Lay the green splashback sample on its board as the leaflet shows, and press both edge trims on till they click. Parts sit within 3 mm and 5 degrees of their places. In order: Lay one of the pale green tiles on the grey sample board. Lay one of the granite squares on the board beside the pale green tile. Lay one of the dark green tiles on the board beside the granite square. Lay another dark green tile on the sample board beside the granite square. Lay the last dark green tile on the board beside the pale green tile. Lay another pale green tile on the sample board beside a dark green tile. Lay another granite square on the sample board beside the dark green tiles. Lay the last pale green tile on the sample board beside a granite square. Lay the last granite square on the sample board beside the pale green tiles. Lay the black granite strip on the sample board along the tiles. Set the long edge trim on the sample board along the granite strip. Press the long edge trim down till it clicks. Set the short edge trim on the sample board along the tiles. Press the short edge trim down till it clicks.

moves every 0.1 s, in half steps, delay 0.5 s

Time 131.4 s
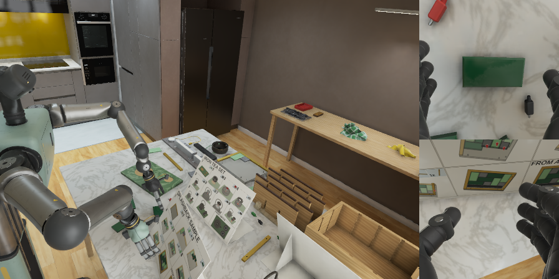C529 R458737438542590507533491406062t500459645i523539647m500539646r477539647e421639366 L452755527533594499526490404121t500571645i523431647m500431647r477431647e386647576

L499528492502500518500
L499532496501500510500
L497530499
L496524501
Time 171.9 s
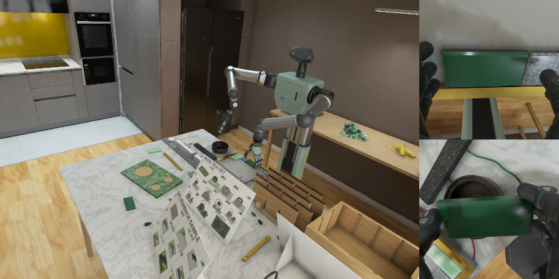C529 R539738723462591482516526595098t500439645i523537646m500555647r477554646e555641801 L595761652492599510441488580114t500566645i523435646m500435647r477436647e654655605

R531496405499472503500e493502418 L589472457482492510500
R531502405499472504500e500504418 L588476453484492510500
R534506406499470504500e502506419 L584478448484494510500
R534510406499470504500 L580480443484494508500
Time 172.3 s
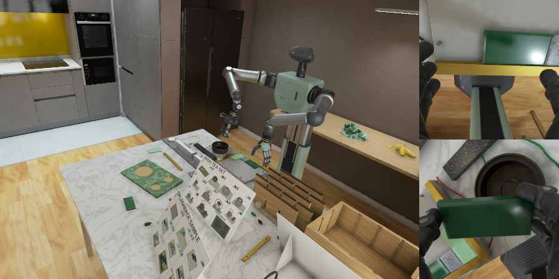C529 R546735702464590474494526596098t500439645i523537646m500555647r477554646e551639784 L608750644486599501439490579114t500566645i523435646m500435647r477436647e667648596

R533514409499472504500 L576482438485494505500
R531516409499472504500 L572484433487492504500e615494497
R529518412501472504500 L564486428488492502500
R531522418506474500500 L556490422489494499500
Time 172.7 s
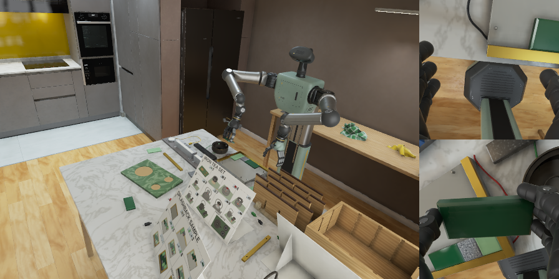C529 R553735680469589467473525593098t500439645i523537646m500555647r477554646e549639766 L628744634478597488436495576114t500566645i523435646m500435647r477436647e685644589

R529526431513478496500 L552494415489492498500
R524528454518486492500 L544496411491492497500
R519526475522492490500 L539496411492492494500
R513522489524496490500 L536496412492492494500
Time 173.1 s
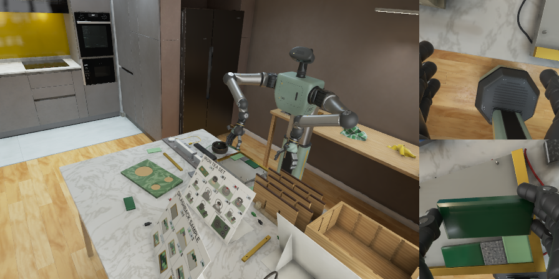C529 R559738659474588461452523585098t500439645i523537646m500555647r477554646e551642749 L644741619473593476432499573114t500566645i523435646m500435647r477436647e709643587

R511520494523498488500 L533498417492494494500
R511520496523500488500 L531498422492494496500
R514520497524500490500 L525498437494494496500
R513520496522500490500 L520498453495496497500
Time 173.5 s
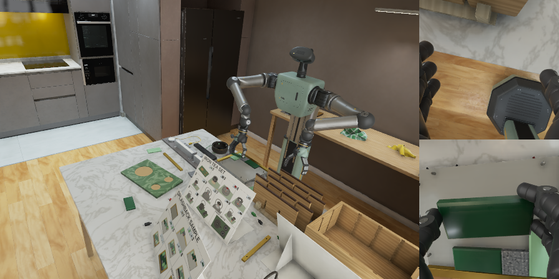C529 R565744645481592465440518578098t500439645i523537646m500555647r477554646e557645732 L654739603475592468429505570114t500566645i523435646m500435647r477436647e733644591

R509516497520500491500 L512498473
R506512500517500494500
R505506503509500497500
R503502503
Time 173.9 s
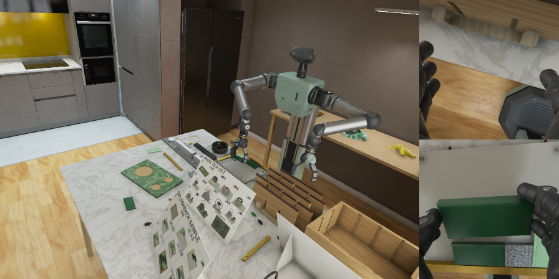C529 R568749642490598481439509579098t500439645i523537646m500555647r477554646e564648720 L662739583481591462426512566114t500566645i523435646m500435647r477436647e744646595

hold
hold
hold
hold
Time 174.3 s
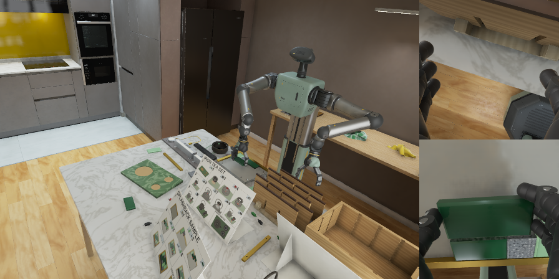C529 R571754640498600499439500579098t500439645i523537646m500555647r477554646e573651709 L665739573483590460424514564114t500566645i523435646m500435647r477436647e747646597

hold
L499498504
hold
L499496504
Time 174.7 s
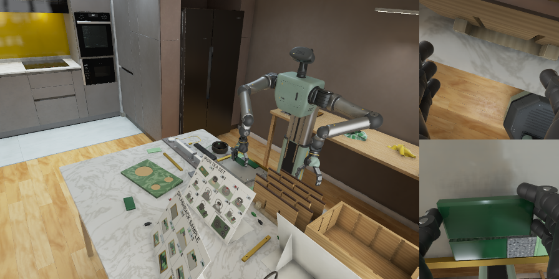C529 R571755641499600500439499580098t500439645i523537646m500555647r477554646e574651707 L665739573483590459424514564114t500566645i523435646m500435647r477436647e747646597

hold
hold
R516502516500498500500
R529510528498498501500
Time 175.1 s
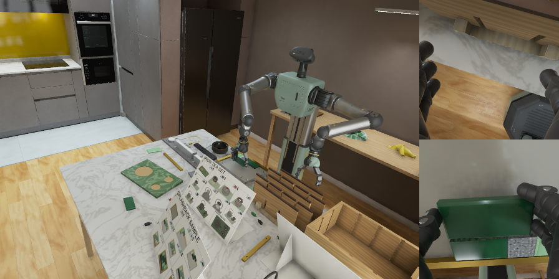C529 R572755640499600500439499579098t500439645i523537646m500555647r477554646e575651707 L665739573483590460424514564114t500566645i523435646m500435647r477436647e747646597

R534518533
R532520531498498501500
R523524524
R513524514
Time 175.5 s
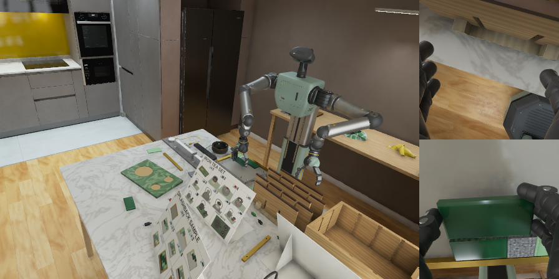C529 R572755640499600500439499579098t500439645i523537646m500555647r477554646e574651707 L665739573483590460424514564114t500566645i523435646m500435647r477436647e747646597

R509522508
R506518506t500521500
R504512507
R505506509
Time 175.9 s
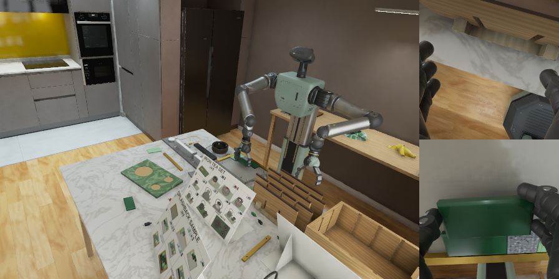C529 R578759646498600499438499579098t500439645i523537646m500555647r477554646e571653712 L665739574483590459424514564114t500566645i523435646m500435647r477436647e747646597

hold
hold
hold
Rt500511502m500492501r500491501
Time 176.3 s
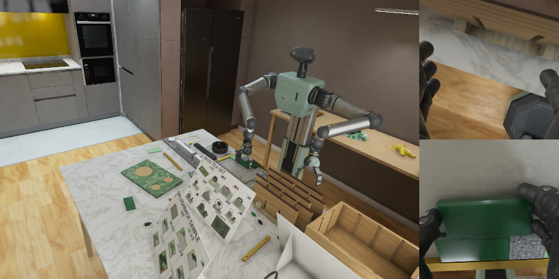C529 R580764648498600499438499578098t500439645i523537646m500555647r477554646e571656712 L665739573483590460424514564114t500566645i523435646m500435647r477436647e747646597

Rt500499500m500499500r500499500
Ri500501500m500501500r500501500
hold
R503498503501500502500t500499500i500502500m500501500r500501500
Ri500502500m500501500r500501500
Rt500496500i500507500m500505500r500505500
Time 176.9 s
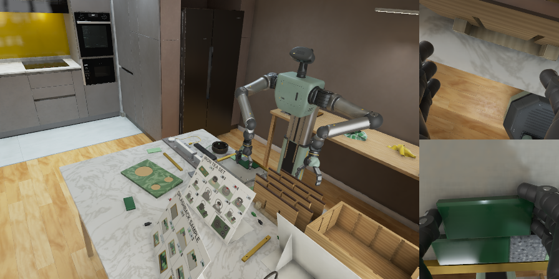C529 R580765648498600499438499579100t500438644i523537646m500555647r477555646e571657712 L665739573483590460424514564114t500566645i523435646m500435647r477436647e747646597

Ri500515500m500508500r500508500
Rt500496501i500524499m500510500r500509500
Ri500529497m500508500r500507500
Rt500500501i500524497m500504500r500503500
Ri500506500m500499500r500500501
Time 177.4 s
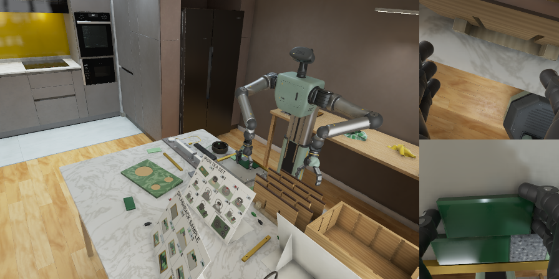C529 R581765648497600499438499579103t500437644i523538646m500557647r477556646e571657712 L665739573483590459424514564114t500566645i523435646m500435647r477436647e747646597

Ri500495501r500498500
Ri500492502m500497500r500498500
Rm500498500
hold
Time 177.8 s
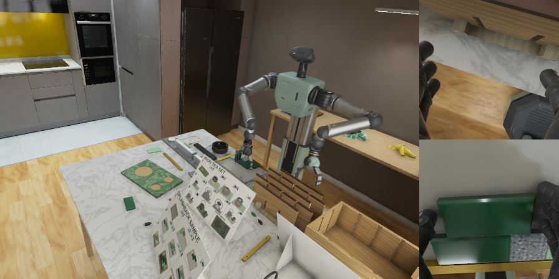C529 R581765648497600500438499579118t500432644i523562646m500568647r477566646e571657712 L665739573483590459424514564114t500566645i523435646m500435647r477436647e747646597

R501494502503500503500t500501500
R503488501511502509500t500501500
R499484504515504512500
R496488512512504511500
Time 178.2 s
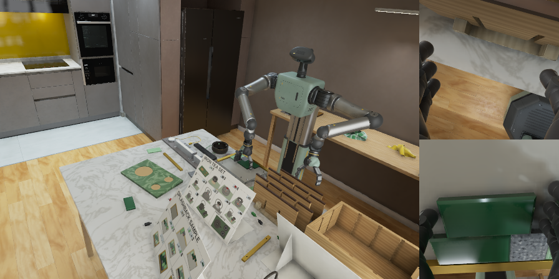C529 R581765648497600500438499579116t500433645i523567646m500566647r477565647e571657712 L665739573483590459424514564114t500566645i523435646m500435647r477436647e747646597

R489492523
R481496532503502501500
R479498532
R484500529
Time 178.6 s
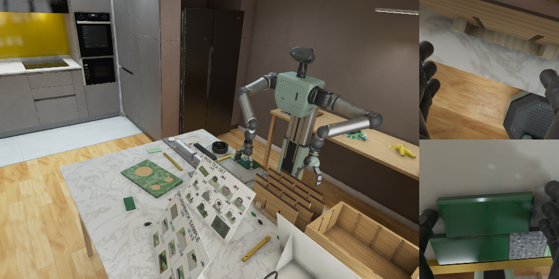C529 R581764648494600503439494579114t500433645i523565646m500565647r477565646e574656709 L665739574483590459424515564114t500566645i523435646m500435647r477436647e747646597

R492500520
R498498511
R501498504t500503501
R505498496t500504502
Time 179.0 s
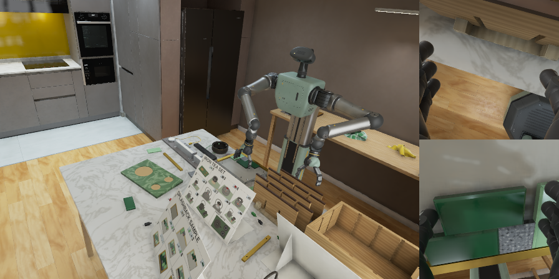C529 R579763652490599509441486580114t500433645i523565646m500565647r477565646e574655708 L665739573483590460424514564114t500566645i523435646m500435647r477436647e747646597

R504500494t500504502
Rt500503501
Rt500501500
hold
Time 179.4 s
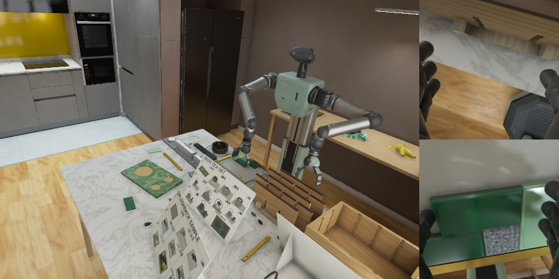C529 R576763656490599509441487580117t500431644i523565646m500565647r477565646e571654711 L665739573483590459424514564114t500566645i523435646m500435647r477436647e747646597

hold
hold
hold
R499498504t500500499
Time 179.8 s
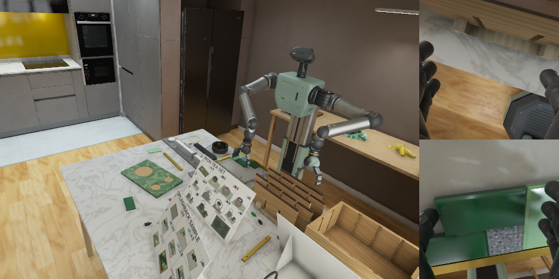C529 R577763654490599510441486580113t500434645i523565646m500565647r477565646e573655710 L665739573483590459424514564114t500566645i523435646m500435647r477436647e747646597

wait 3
R497474509 L487480511
R491452522499500503500t500500501 L468462517501500502500
R479444543489498506500 L450444526502500506500e458476481
R469448563482498508500 L439436531503502508500
R460452581475498513500 L431432534503502508500
R460460587471498514500 L431436534503502508500
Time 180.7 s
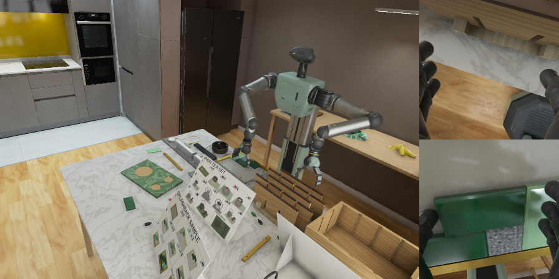C529 R577762655490599510441486580114t500434644i523565646m500565647r477565646e573655710 L665739574483590460424514563114t500566645i523435646m500435647r477436647e747646597

R459462590471498514500 L429438533503502509500
R457464591475498515500e463474633 L429442533503502509500
R457468591479498513500e475476627 L432452531503502509500
R456472589485500511500e487486629 L440462529501502508500e442472492
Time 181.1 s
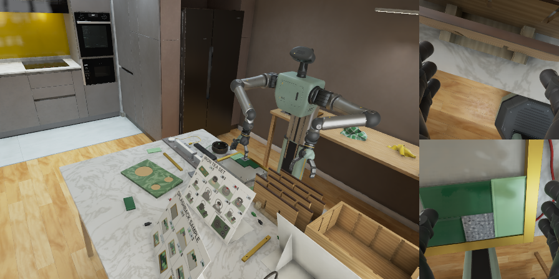C529 R571751664484599500441491580114t500433645i523565646m500565647r477565646e562646722 L653727579479590461424510565114t500566645i523435646m500435647r477436647e739642593

R455478591491500511500e496496626 L455474524500502506500e458476495
R453482592497500509500e505496614 L470482517498502507500
R453486592503502508500 L486492509499500504500
R454488587506502506500
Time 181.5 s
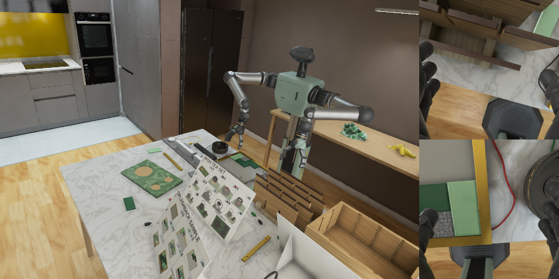C529 R561743683473594480440500580114t500433645i523565646m500565647r477565646e551639751 L638714586472589464425503566114t500566645i523435646m500435647r477436647e727636590

R458492582508502506500
R464494569508502506500
R471494552508502504500e516514547
R481496536505502503500
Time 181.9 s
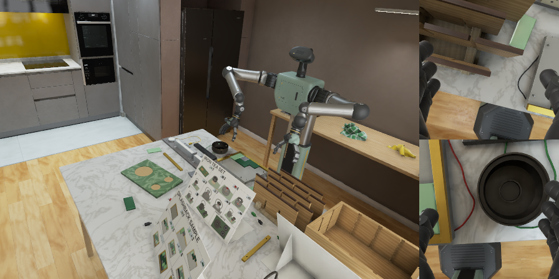C529 R550738703466590475440500580114t500433645i523565646m500565647r477565646e550637779 L628709590467587464426500567114t500566645i523435646m500435647r477436647e719631589

R490498520
hold
hold
hold
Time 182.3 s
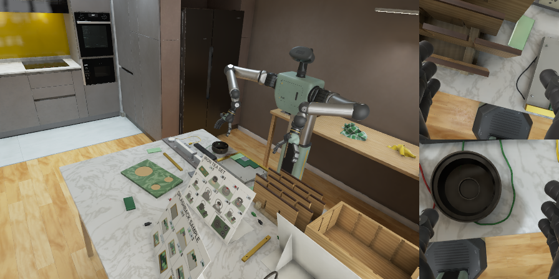C529 R541737720462590480441493581114t500433645i523565646m500565647r477565646e554637798 L628709590467587464425499566114t500566645i523435646m500435647r477436647e718631588

hold
hold
R503500501
hold
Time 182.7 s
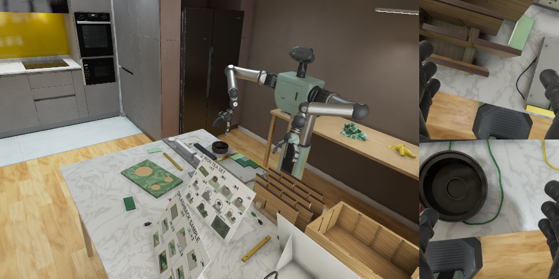C529 R539736723461590482442491581114t500433645i523565646m500565647r477565646e556639803 L628709590467587464425499566114t500566645i523435646m500435647r477436647e718631588

hold
R503498501
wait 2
B501496500
B501490500
B502482501
L496496508 B504475501
B505468501
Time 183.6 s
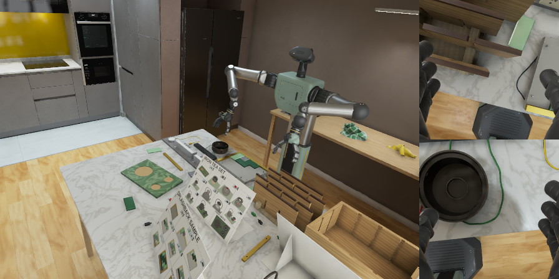C529 R539737723461590482442491581114t500433645i523565646m500565647r477565646e556639803 L628709590467587464425499566114t500566645i523435646m500435647r477436647e718631588

B505461500
R499500503 B506456501
B507450501
B508446501
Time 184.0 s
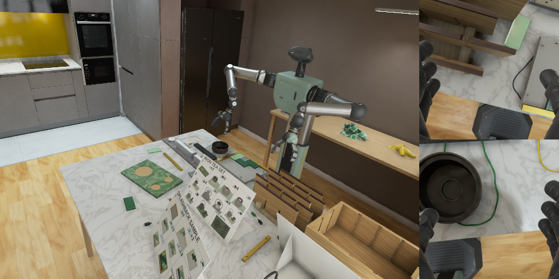C529 R536736726461590482442491581114t500433645i523565646m500565647r477565646e553639805 L625709593467587464425499566114t500566645i523435646m500435647r477436647e715631592

B509441501
B509438502
B509435502
B510432501
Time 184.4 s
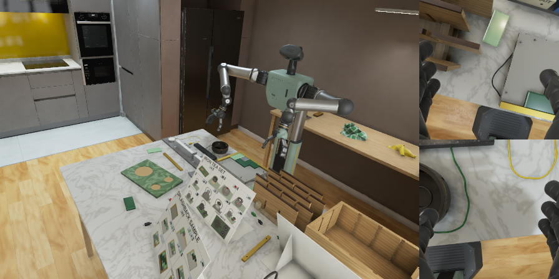C529 R523737739461590482442491581114t500433645i523565646m500565647r477565646e541639817 L612709606467587464425499566114t500566645i523435646m500435647r477436647e704631603

B510432501
B510431501
B510431502
B510431502
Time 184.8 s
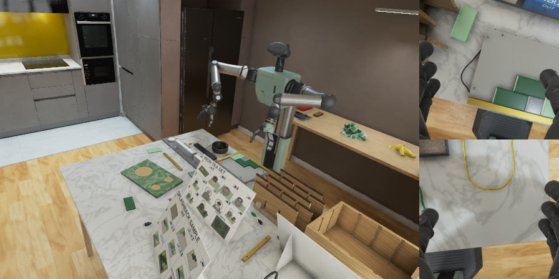C529 R504737757461590482441491581114t500433645i523565646m500565647r477565646e523639834 L594709625467587464425499566114t500566645i523435646m500435647r477436647e686631622

B510433502
B509435501
B509439501
B508442501
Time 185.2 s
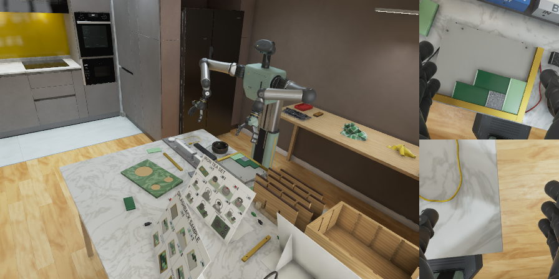C529 R482737778461590481441491580114t500433645i523565646m500565647r477565646e501639855 L573709647467587464425499566114t500566645i523435646m500435647r477436647e665631643

B508447501
B507453501
B506458501
B505464501
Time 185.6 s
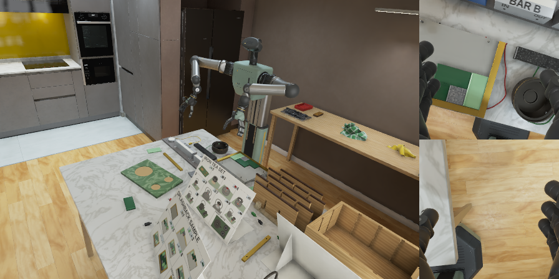C529 R464737796461590481441491580114t500433645i523565646m500565647r477565646e479639875 L555709665468587463424499565114t500566645i523435646m500435647r477436647e645631664

B504470501
B503477501
B502485500
B501492500
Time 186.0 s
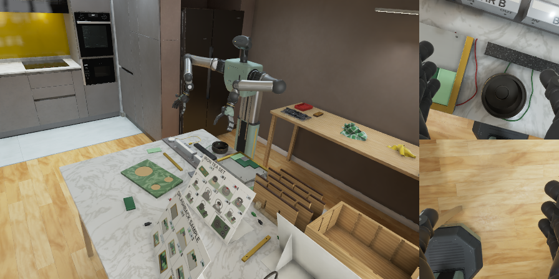C529 R445737814462590481440492580114t500433645i523565646m500565647r477565646e462639892 L536709683468587463424500565114t500566645i523435646m500435647r477436647e628631681

B501497501
B500496506
B500491513
B500486520
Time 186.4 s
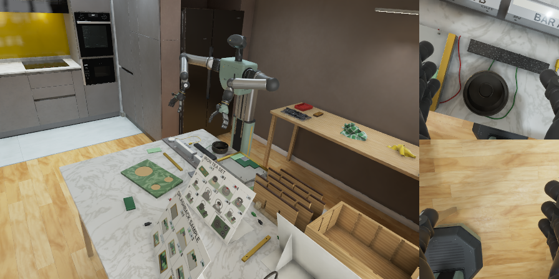C529 R436737822462590481440492580114t500433645i523565646m500565647r477565646e452639901 L528709691468587463424499565114t500566645i523435646m500435647r477436647e619631691

B501481526
B501475533
B501471539
B501467545
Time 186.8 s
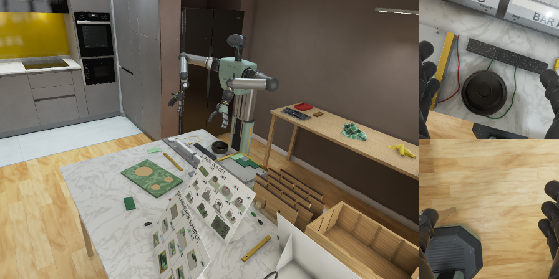C529 R435736821461590480439491579114t500433645i523565646m500565647r477565646e450639902 L529709691468587463423499564114t500566645i523435646m500435647r477436647e618631693

B502464551
B502460556
B502457561
B503453566
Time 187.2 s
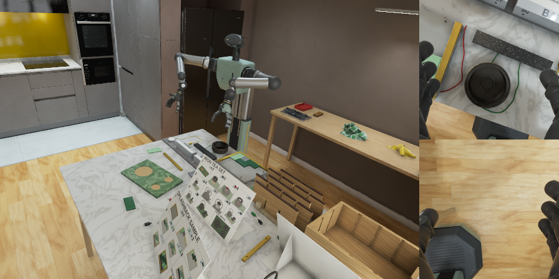C529 R431737816463590477433491573114t500433645i523565646m500565647r477565646e440639898 L535709695472587460418499557114t500566645i523435646m500435647r477436647e623631702

B503450569
B503448572
B504444577
B504443578
